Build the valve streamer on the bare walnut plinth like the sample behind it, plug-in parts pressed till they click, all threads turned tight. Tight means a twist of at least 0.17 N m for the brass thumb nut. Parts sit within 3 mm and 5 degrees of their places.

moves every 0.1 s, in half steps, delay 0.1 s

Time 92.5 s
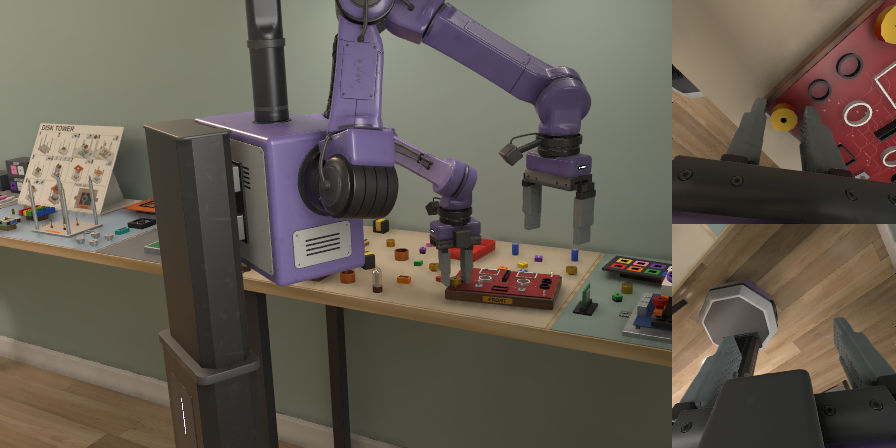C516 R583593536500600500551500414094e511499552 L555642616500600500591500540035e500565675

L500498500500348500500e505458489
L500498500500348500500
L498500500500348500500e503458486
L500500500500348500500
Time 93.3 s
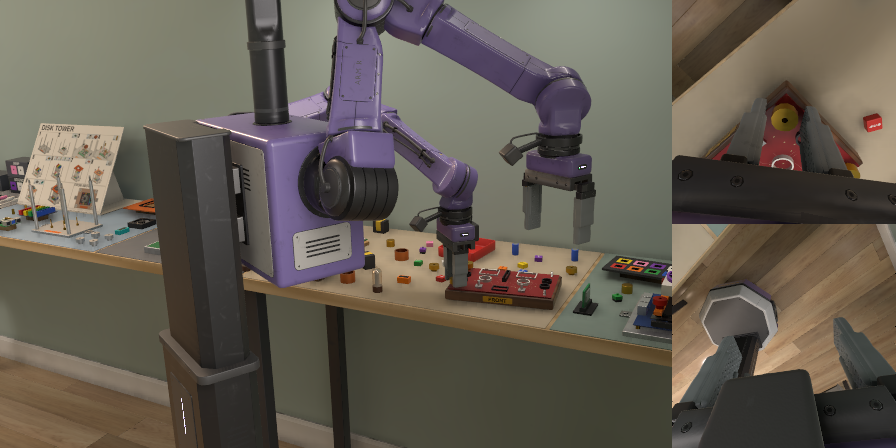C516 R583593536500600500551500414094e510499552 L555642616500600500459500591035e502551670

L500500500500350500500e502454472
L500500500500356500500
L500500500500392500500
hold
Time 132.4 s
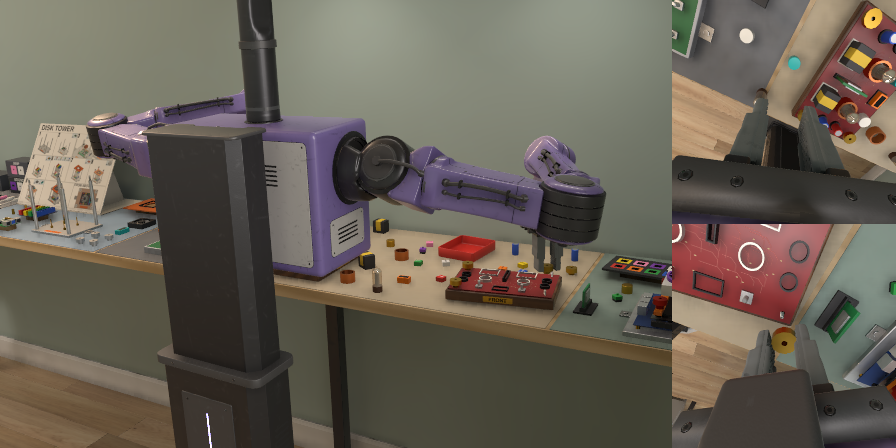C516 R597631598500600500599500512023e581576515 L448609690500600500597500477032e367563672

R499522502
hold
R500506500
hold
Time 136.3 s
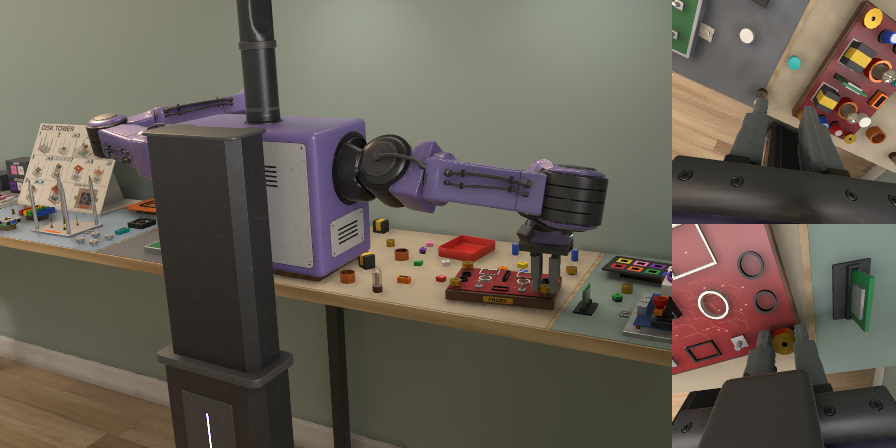C516 R596642598500600501574500433022e583572516 L448609690500600500597500477032e367563672

R500502500502660501500
R500502500502660501500
R499502502502662501500
R499502502502662501500
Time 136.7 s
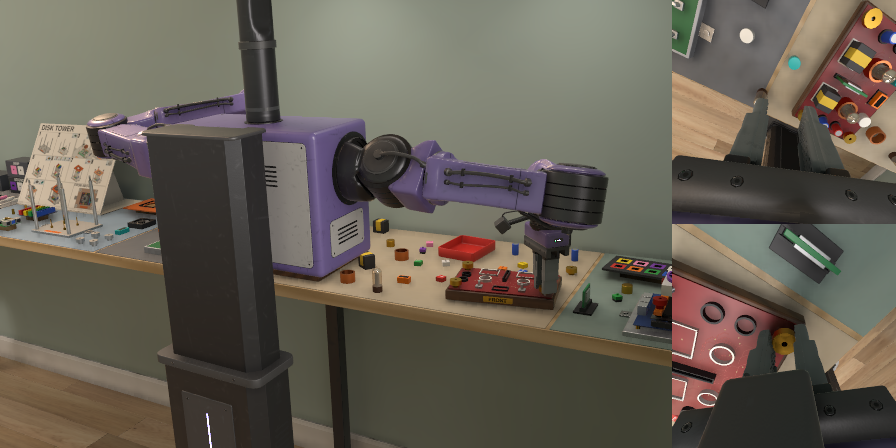C516 R596642598501600500501500400022e583572516 L448609690500600500597500477032e367563672

R499502502502654501500
R499502502502614501500
R499502502502570501500
hold
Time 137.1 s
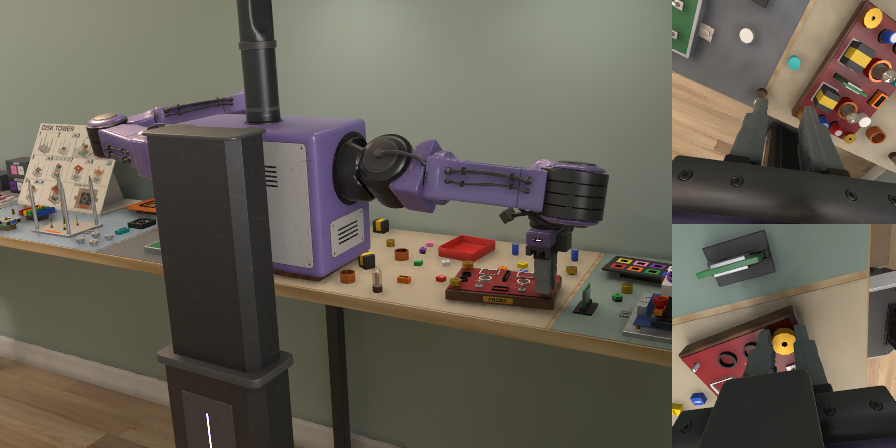C516 R596642598500600500433500426022e583571517 L448608690500600500597500477032e367563672

hold
hold
hold
R500500500500500500500
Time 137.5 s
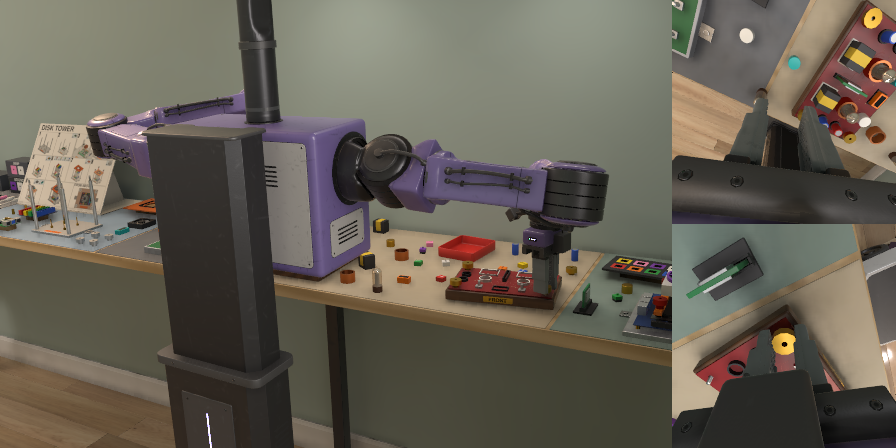C516 R596642598500600500427500432022e583571517 L448608690500600500597500477032e367563672

hold
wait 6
R500500500500492500513
R500500500500454500500
R499502502500410500500
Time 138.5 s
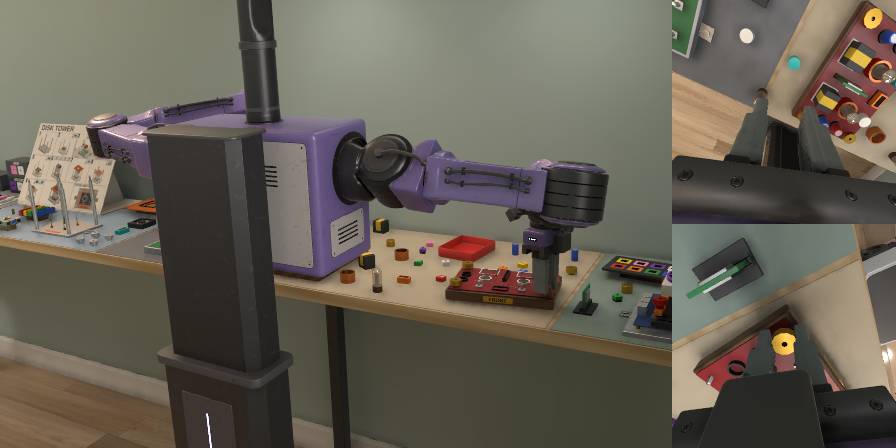C516 R596642598500600500428500431035e583571517 L448609690500600500597500477032e367563672

R499502502500372500500
R500502500500352500500
R500500500500346500500
R500500500500344500500
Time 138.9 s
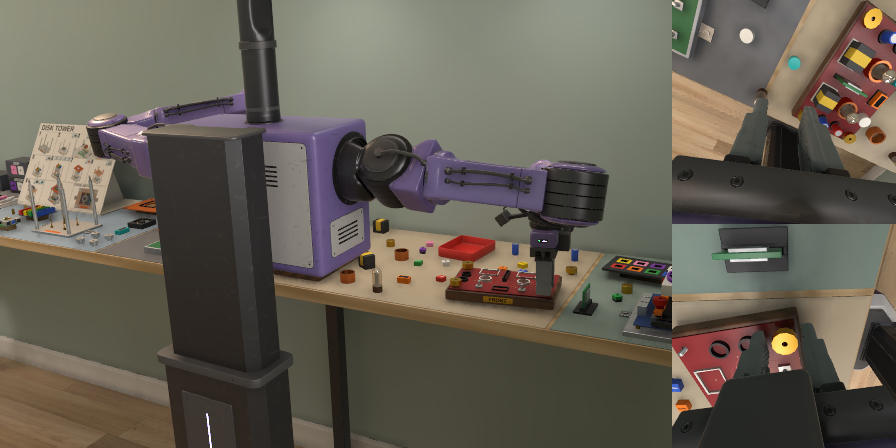C516 R596642598500600500481500402035e583571517 L448609690500600500597500477032e367563672

R500500500500342500500
R498500499500342500500
R498500499498342499500
R500500500498344499500
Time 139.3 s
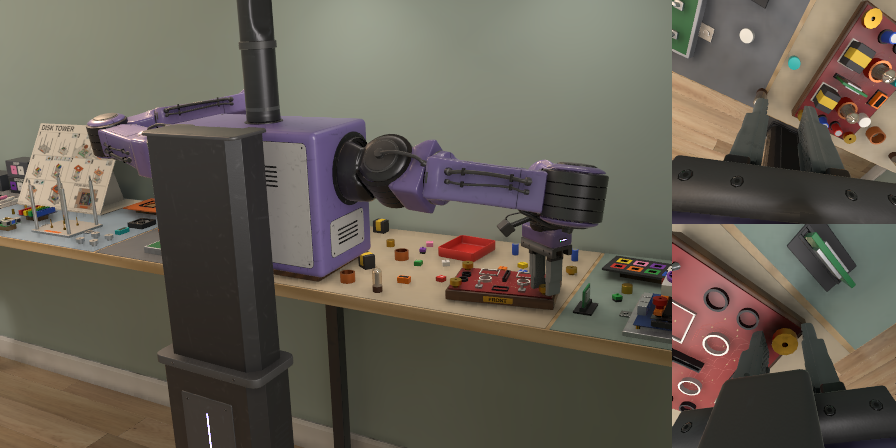C516 R596642598500600501559501419035e583572516 L448609690500600500597500477032e367563672

R500500500498344499500
R500500500498344499500
R500500500498342499500
R500500500500342500500
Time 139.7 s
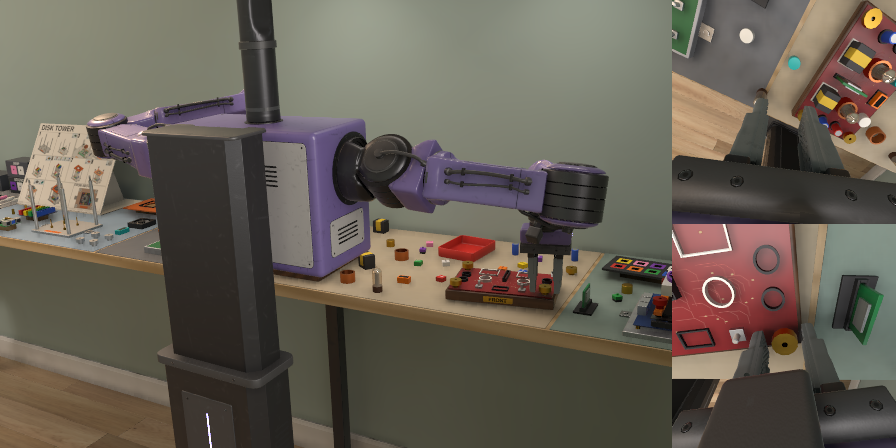C516 R596642598500600500599500487035e583572516 L448609690500600500597500477032e367563672

R500500500500342500500
R500500500500342500500
R500500500498342499500
R500500500498342499500
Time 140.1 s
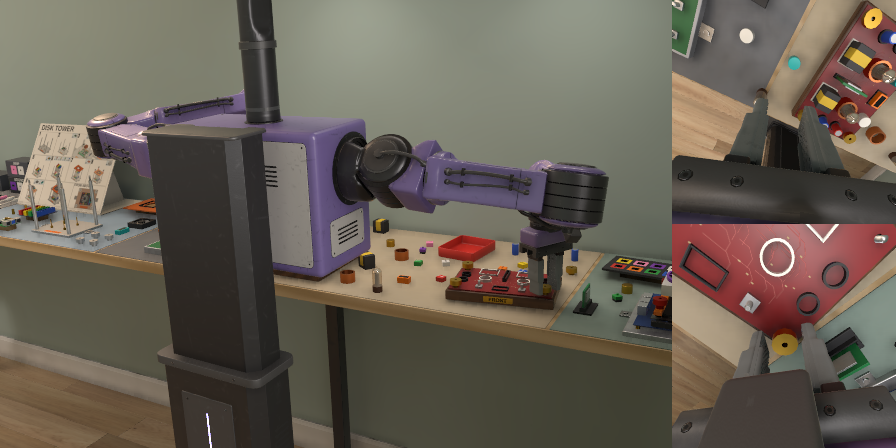C516 R596642598500600501578500563035e583572516 L448609690500600500597500477032e367563672

R500500500498344499500
R500500500500344500500
R500500500500344500500e496512499
R500500500500342500500
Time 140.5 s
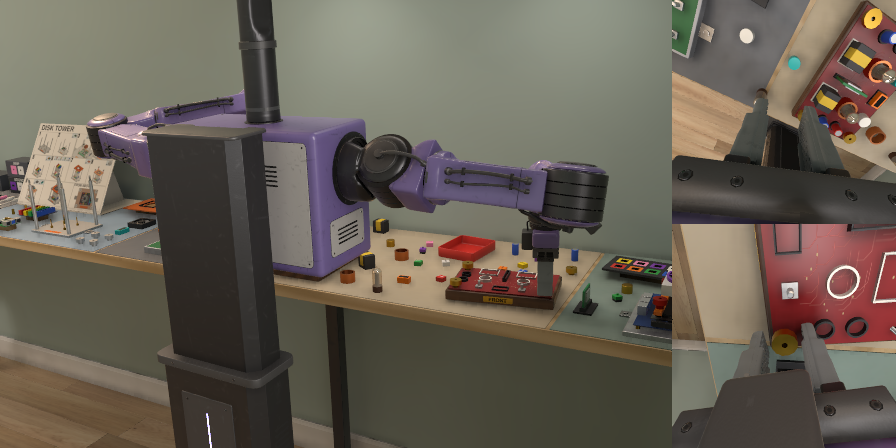C516 R596642598500600500507500600035e583572517 L448609690500600500597500477032e367563672

R500500500500342500500
R500500500500342500500
R500502500500342500500
R500500500501344498500
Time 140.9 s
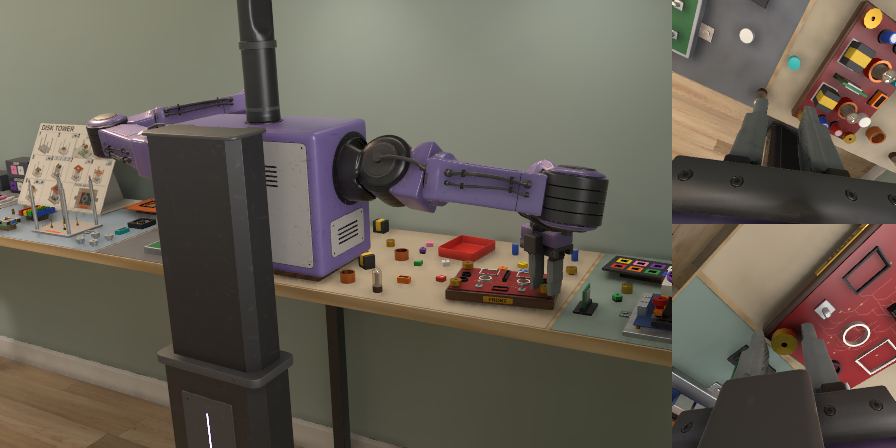C516 R596642598500600500432500574035e583573516 L448609690500600500597500477032e367563672

R500500500501344498500
R500500500500350497500
R500500500498388499500
R500500500498432499500
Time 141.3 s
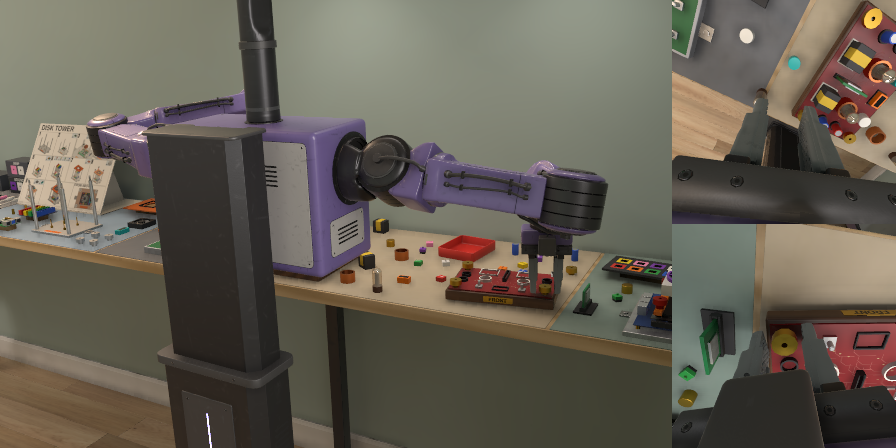C516 R596642598500600501401500512035e582574516 L448609690500600500597500477032e367563672

hold
hold
hold
hold
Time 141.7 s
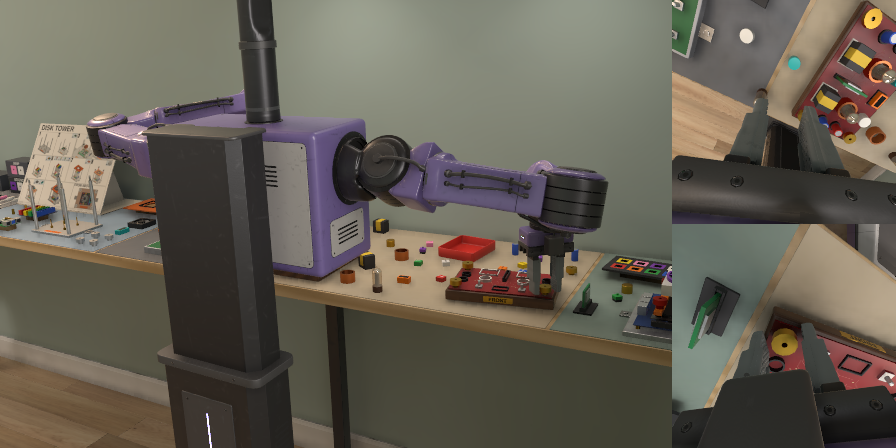C516 R596642598501600500402501483035e582573516 L448609690500600500597500477032e367563672

R500500500502546501465
R500500500502590501500
R500500500502632501500
R500500500502648501500
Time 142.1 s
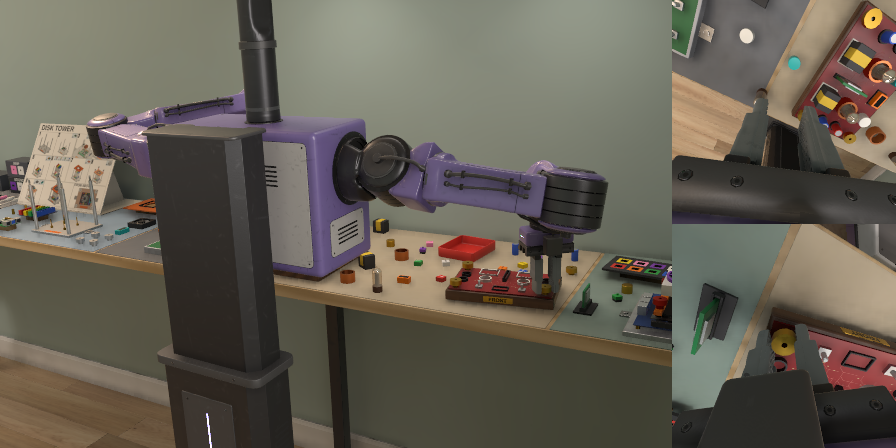C516 R596642598500600501400500506023e582573516 L448609690500600500597500477032e367563672

R500500500500654500500
R500500500502656501500
R500500500502656501500
R500502500502658501500
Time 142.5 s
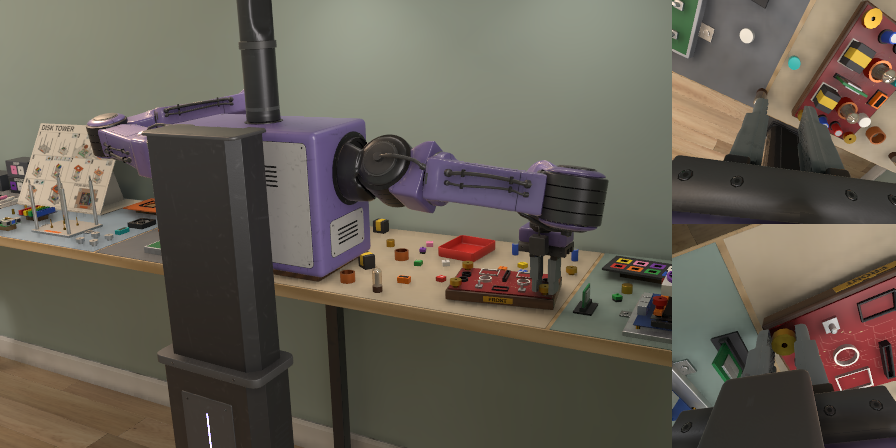C516 R596642598501600501434500575023e582573516 L448609690500600500597500477032e367563672

R500502500502658501500
R500502500502658501500
R500502500502658501500
R500502500502658501500
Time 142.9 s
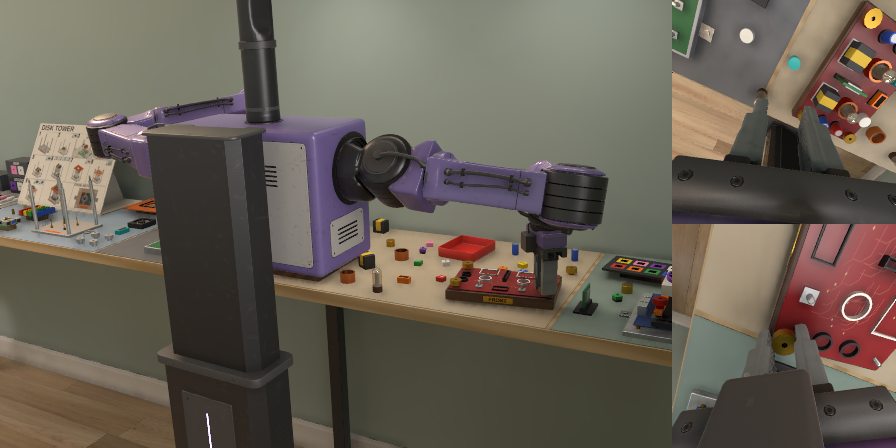C516 R596642598501600500510499600023e583572516 L448609690500600500597500477032e367563672

R500502500502658501500
R500502500502656501500
R500502500502656501500
R500502500502656501500
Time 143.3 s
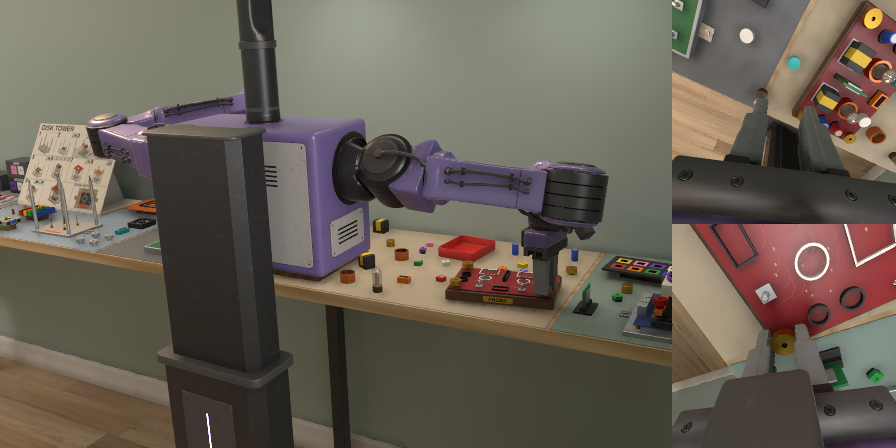C516 R596642598500600500579500561023e583571517 L448609690500600500597500477032e367563672

R500502500502658501500
R500502500502658501500
R500502500502658501500
R500502500502658501500
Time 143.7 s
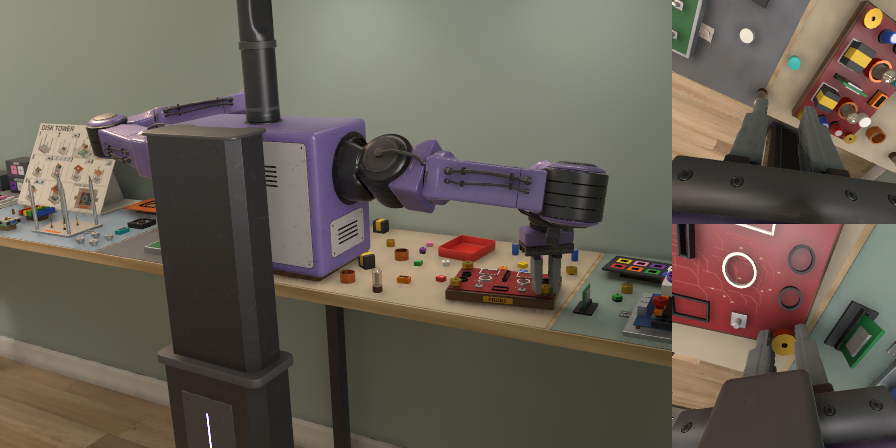C516 R596642598500600500599500484022e583571517 L448609690500600500597500477032e367563672

R500502500502658501500
R500502500502658501500
R500502500502658501500
R500502500502656501500
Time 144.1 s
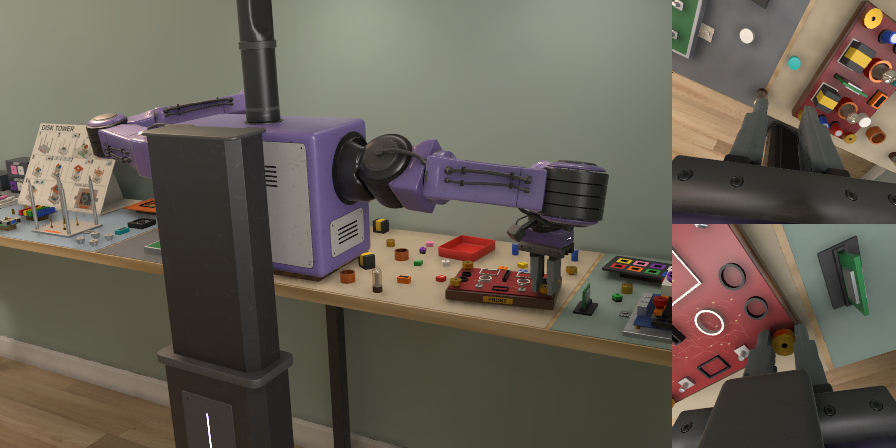C516 R596643598500600500556500417022e583571517 L448609690500600500597500477032e367563672

R500502500502656501500
R500502500502656501500
R500502500503658500500
R500502500503650500500
